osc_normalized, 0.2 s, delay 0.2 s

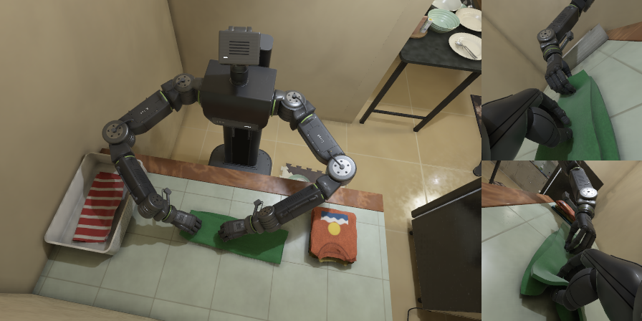R 537 -82 876, 2 19 -98, 10 98 19, 12, tips 13 30 104, 17 58 105, 4 52 106, -11 50 103, -23 52 92. L 541 46 882, 13 -34 -93, -32 88 -37, 6, tips 13 -30 104, 18 -48 105, 3 -49 105, -11 -49 102, -23 -51 92. Base. Camera 760 122 1909, -46 -7 -89, -18 98 2

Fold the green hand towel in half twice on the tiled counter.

[0.002, 0.008, -0.002, 0.020, -0.004, 0.005, 1.00, 0.007, 0.046, -0.034, 0.000, -0.025, -0.007, 0.000, -0.014, -0.007, 0.000, 0.000, 0.000, 0.000, -0.011, 0.000, 0.000, 0.000, 0.000, 0.000, 0.000, 0.000, 0.81, 0.000, 0.000, 0.000, 0.000, 0.000, 0.000, 0.000, 0.000, 0.000, 0.000, 0.000, 0.000, 0.000, 0.000, 0.000, 0.000, 0.000, 0.000]
